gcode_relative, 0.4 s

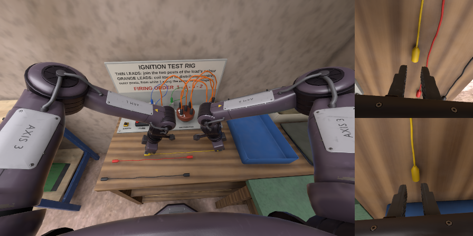R 434 -253 57, 1 -41 -91, 100 1 0, 22. L 438 139 61, 0 42 -91, -100 -2 -1, 22. Base. Head -3 48. Camera 135 -7 645, 66 -4 -75, -6 -100 0

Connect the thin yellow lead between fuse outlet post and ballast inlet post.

T1 G91 G1 X-0.5 Y0.0 Z-0.4 A-0.2 B0.1 C0.1 S22.2
T2 G91 G1 X-1.1 Y0.9 Z-0.7 A0.5 B0.3 C-0.3 S22.2
